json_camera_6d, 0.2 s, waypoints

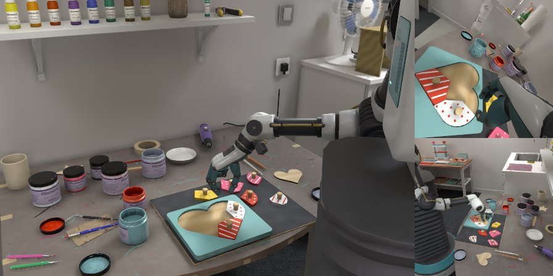R 51 153 1161, 0 92 39, -100 4 -7, 25, tips 15 27 124, 24 67 125, 6 67 125, -9 40 66, -21 39 59. Base. Camera 675, -1 -92 -40
{"arm": {"position": [0.051, 0.153, 1.161], "rotation": [0.083, 0.392, -0.916, -0.997, 0.037, -0.075], "gripper": 0.025, "thumb": [0.015, 0.027, 0.124], "index": [0.024, 0.067, 0.125], "middle": [0.006, 0.067, 0.125], "ring": [-0.009, 0.040, 0.066], "little": [-0.021, 0.039, 0.059]}, "base": [0.000, 0.000, 0.000]}

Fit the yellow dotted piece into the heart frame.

{"arm": {"position": [0.021, 0.142, 1.190], "rotation": [0.069, 0.396, -0.916, -0.998, 0.033, -0.061], "gripper": 0.025, "thumb": [0.015, 0.027, 0.124], "index": [0.024, 0.068, 0.125], "middle": [0.006, 0.067, 0.125], "ring": [-0.010, 0.040, 0.066], "little": [-0.022, 0.039, 0.059]}, "base": [0.000, 0.000, 0.000]}
